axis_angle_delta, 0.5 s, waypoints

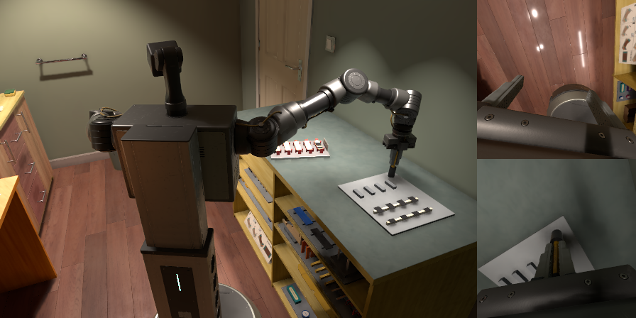R 357 -794 930, 0 0 -100, 13 -99 0, 10. L 550 313 734, 0 0 -100, 0 -100 0, 110. Camera -863 -307 1650, 85 11 -51, 11 -99 -4

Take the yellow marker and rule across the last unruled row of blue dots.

right position: 0.0 -0.1 1.3; rotation: -0.64 0.49 -0.59 0.1; gripper: 0.7
left position: 0.0 0.0 0.0
